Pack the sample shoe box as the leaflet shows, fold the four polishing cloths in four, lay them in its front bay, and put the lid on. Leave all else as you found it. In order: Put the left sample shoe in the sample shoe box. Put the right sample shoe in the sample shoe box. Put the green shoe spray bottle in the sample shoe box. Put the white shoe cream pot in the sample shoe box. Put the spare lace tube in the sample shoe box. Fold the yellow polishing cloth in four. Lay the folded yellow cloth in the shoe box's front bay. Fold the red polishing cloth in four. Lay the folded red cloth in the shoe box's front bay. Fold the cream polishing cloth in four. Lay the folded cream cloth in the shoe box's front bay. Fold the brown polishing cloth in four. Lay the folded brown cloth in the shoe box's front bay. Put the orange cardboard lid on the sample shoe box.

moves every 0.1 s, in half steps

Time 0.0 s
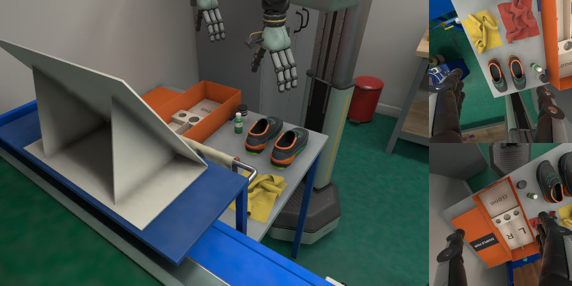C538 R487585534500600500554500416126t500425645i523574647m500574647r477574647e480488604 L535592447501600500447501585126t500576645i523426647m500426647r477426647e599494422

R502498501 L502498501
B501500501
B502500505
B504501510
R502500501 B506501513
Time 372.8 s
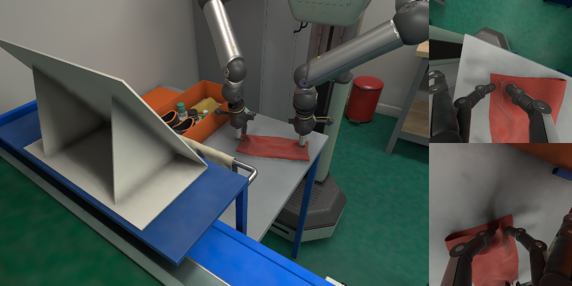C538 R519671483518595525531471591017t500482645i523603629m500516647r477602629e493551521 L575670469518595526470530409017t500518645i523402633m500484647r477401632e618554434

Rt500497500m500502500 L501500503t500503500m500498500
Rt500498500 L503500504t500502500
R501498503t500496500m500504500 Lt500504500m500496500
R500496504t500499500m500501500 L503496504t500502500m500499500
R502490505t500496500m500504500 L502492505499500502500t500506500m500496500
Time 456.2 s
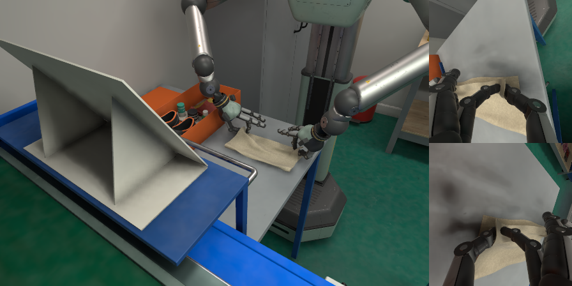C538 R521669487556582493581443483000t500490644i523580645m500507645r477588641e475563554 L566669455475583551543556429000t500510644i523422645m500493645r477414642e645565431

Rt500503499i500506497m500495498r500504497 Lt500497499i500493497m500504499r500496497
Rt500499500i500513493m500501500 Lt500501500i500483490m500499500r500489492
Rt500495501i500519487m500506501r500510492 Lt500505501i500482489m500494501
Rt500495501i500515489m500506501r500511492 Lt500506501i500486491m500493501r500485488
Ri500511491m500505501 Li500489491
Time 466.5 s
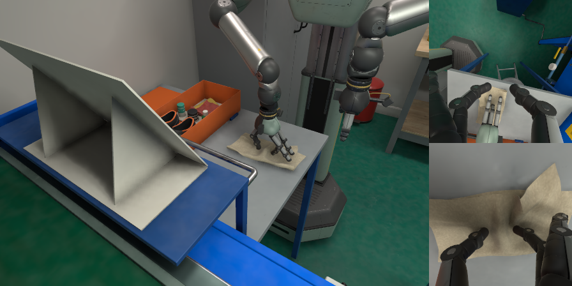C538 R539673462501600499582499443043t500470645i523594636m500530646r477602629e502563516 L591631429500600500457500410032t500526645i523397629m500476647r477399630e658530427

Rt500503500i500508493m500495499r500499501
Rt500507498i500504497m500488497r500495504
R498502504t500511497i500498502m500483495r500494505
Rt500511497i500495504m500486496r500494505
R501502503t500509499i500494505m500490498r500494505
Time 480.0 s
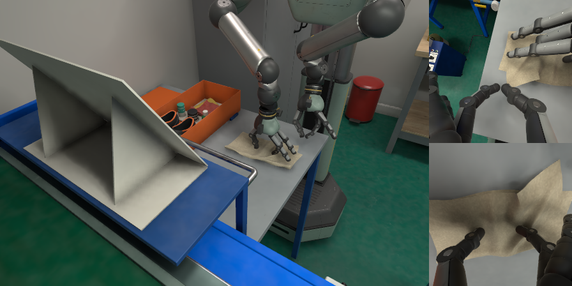C538 R538673462501600499582499443055t500462645i523603629m500535646r477602630e502564516 L574661467485589456413509548000t500510645i523397629m500492646r477401633e601552442

L490534511490518493500t500495500m500504500
Rt500501500m500501501 L490538506t500497499i500501501m500504498
Rm500501500 L493536501t500494498i500503503m500510496r500499499
Rm500502500 L496530500t500496498i500506505m500507497r500504503
L496518498i500506505m500505498r500503502
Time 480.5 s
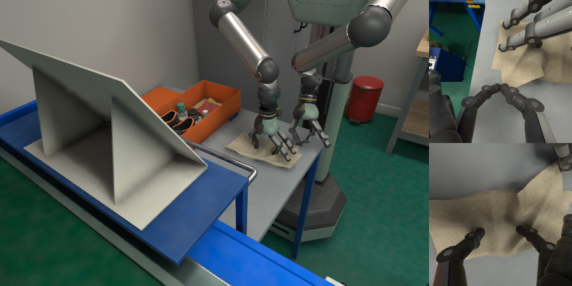C538 R538673462501600499582499443056t500463645i523602629m500536646r477602630e502564516 L572670467485588454416513552000t500508645i523401632m500494646r477406636e597559447

L500506500i500506505
Rt500500501 Lt500497499i500506504
Li500506504r500496497
Lt500498499
L499500502m500504498
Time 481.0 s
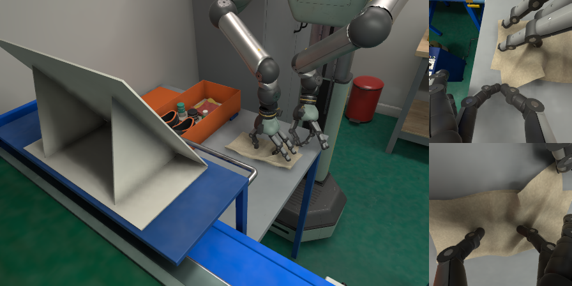C538 R538673462501600499582499443057t500462645i523603629m500537646r477602630e502564516 L572671467484588454416512552000t500508645i523409638m500494646r477408638e597560446

L496504503
Rm500501501 L495506504
Rt500500499 L498506504
Lt500496498i500499500m500507497r500497497
Lt500494497i500502502m500512494r500499499
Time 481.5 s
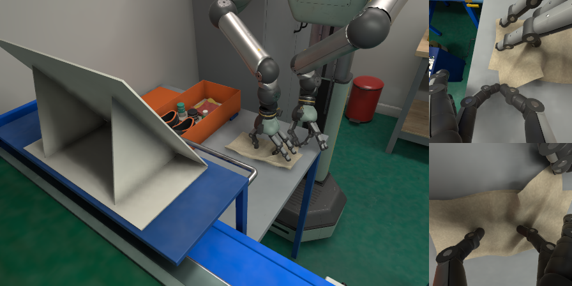C538 R538673462501600499582499443057t500462645i523602629m500537647r477602630e502564516 L571672468484587454416512552000t500507644i523408638m500493646r477407637e597561447

L502500501t500493497i500506504m500513494r500501500
Lt500493497i500505503m500514494r500501501
Rt500500501m500501500 Li500504502r500501500
Li500504502
Li500505502m500513494r500500499
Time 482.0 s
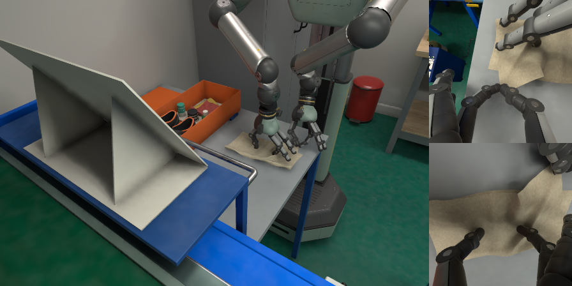C538 R538673462501600499582498443057t500462645i523602629m500537647r477602630e502564517 L571672468484588454416512552000t500507644i523416642m500494646r477411640e597561447

Li500505502r500505503
Li500505502r500507504
Lr500507504
Li500502501
L503500499r500504502
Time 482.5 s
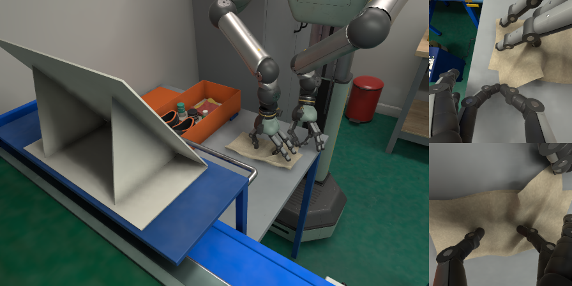C538 R538673462501600499582499443057t500462645i523603629m500537647r477602630e502564516 L571672468484588454416512552000t500507644i523421644m500494646r477418644e597561447

L503500495i500501501
L505500491
L504500488r500502501
L503500490
L503500490r500501500
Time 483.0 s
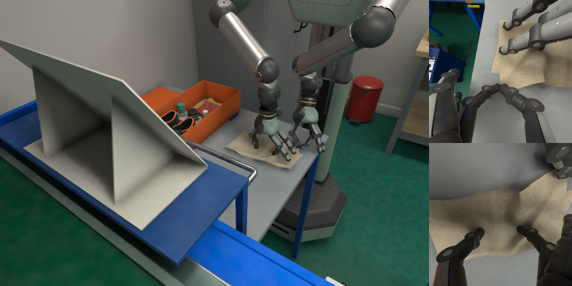C538 R538673462501600499582499443057t500462645i523602629m500537647r477602630e502564516 L571672465484588454416512552000t500507644i523422645m500494646r477421645e599560445

L503500490
L502500492r500501500
Rt500499500 L502500492
L502500492
L502500492
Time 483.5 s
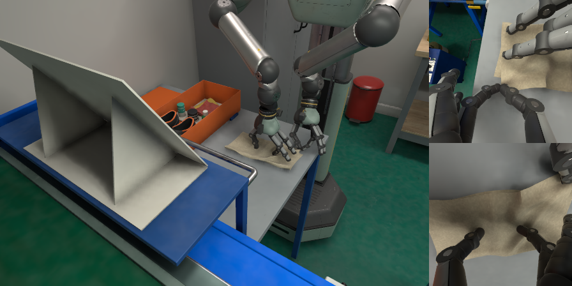C538 R538673462501600499582499443057t500462645i523602629m500537647r477602630e502564516 L572672463484588454416512552000t500507644i523422645m500494646r477423645e600558444

L502500492
L503498490
L501500489
L500500491
Rt500500501 L501500494
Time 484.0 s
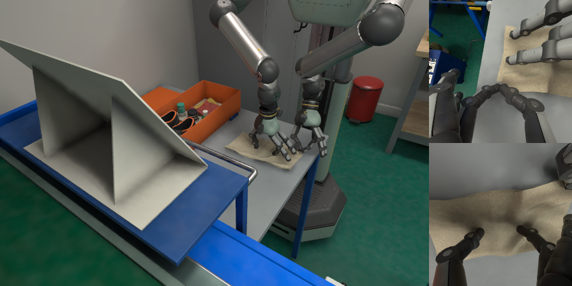C538 R538673462501600499582499443057t500462645i523602629m500536647r477602630e502564516 L572672460484588454416512552000t500507644i523422645m500494646r477423645e602557442

L501500494
L502500492
L500500491
L500500491
L502500492
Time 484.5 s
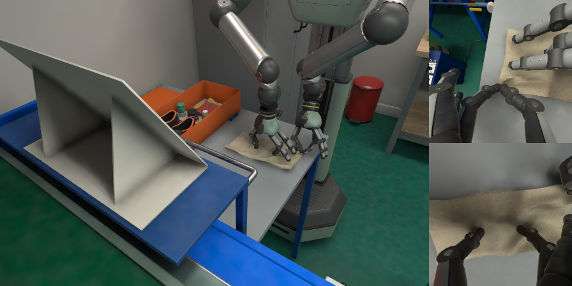C538 R538673462501600499582499443057t500462645i523602629m500537647r477602630e502564516 L572672457484588454416512552000t500507644i523422645m500494646r477423645e604556441

L502500492
L502500492
L500500491
L501500494
hold
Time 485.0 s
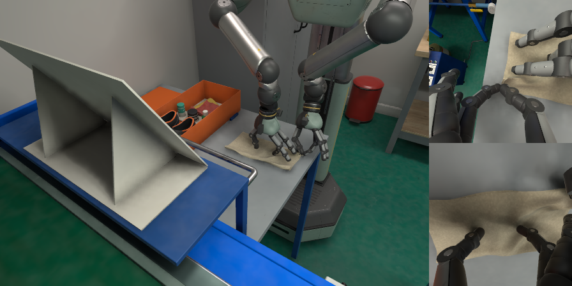C538 R538673462501600499582499443057t500462645i523602629m500537647r477602630e502564516 L572672455484588454416512552000t500507644i523422645m500494646r477423645e605555440

hold
Rt500499500 L501498503
R501496503 L501486503e512502495
R501488503 L501474503t500495498i500501500m500509496e523504490
R499482502 L504466505501496503500t500493497m500512494e522496489
R501480503t500498500m500502500 L506460505503492504500i500499500r500499500
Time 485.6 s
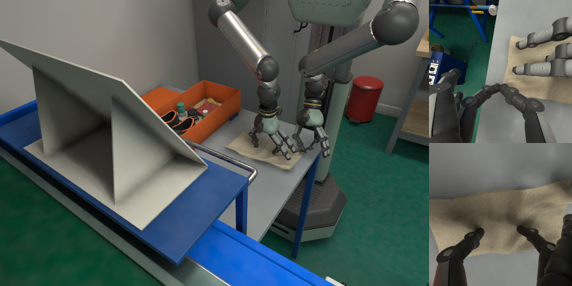C538 R538671462501600499582499443058t500461645i523602629m500537647r477602630e501562517 L573667456485588455415511551000t500507644i523423645m500494646r477423645e609555438

R503482504 L508458502508486506500t500495498i500493496m500508496r500493497
R501486503 L511462497513478509500t500500499i500484491m500502499r500484491
R499490502t500497500m500503500 L518468491514474507500t500506500i500482489m500495500r500482489
R502492501t500498500m500501500 L523470487514474507500t500503500i500486491m500498500r500484489
R501492503t500496500m500504500 L526472484515476510500t500505501i500489492m500495501r500488491
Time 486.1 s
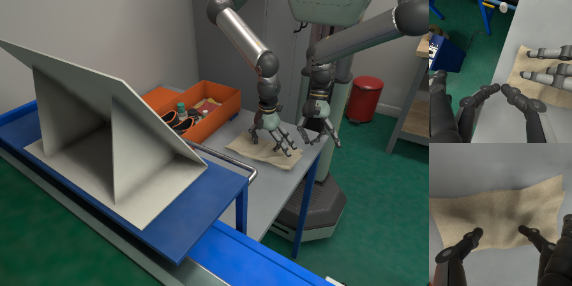C538 R538668463501600499582498443063t500459645i523603629m500540647r477602630e500561517 L577658454487591462406501534001t500510644i523405635m500492646r477404635e619548432

R499492502t500498500m500501500 L529474484515474510500t500503501i500492494m500497501
R499494502t500495500m500504500 L532476483515474510500t500506500m500494500
R501494503t500498500m500502500 L530476482515476510500t500502500m500498500
R500496504t500495500m500505500 L529478484515476510500t500504500m500496500
R498496504t500498500m500502500 L525478482513474509500t500502500m500498500
